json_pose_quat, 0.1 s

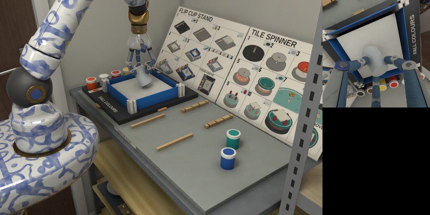R 506 202 137, -3 1 -100, -63 77 2, 42, tips 0 -27 146, 25 15 147, -27 15 147. Base. Camera -85 -847 644, 47 73 -49, 83 -56 -3
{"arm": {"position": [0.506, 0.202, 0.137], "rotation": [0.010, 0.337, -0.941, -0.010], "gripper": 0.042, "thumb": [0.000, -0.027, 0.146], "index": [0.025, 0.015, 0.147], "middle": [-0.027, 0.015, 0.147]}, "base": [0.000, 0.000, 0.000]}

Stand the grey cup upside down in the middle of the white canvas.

{"arm": {"position": [0.508, 0.201, 0.135], "rotation": [0.034, 0.336, -0.938, -0.082], "gripper": 0.027, "thumb": [0.000, -0.024, 0.145], "index": [0.018, 0.012, 0.145], "middle": [-0.019, 0.013, 0.145]}}
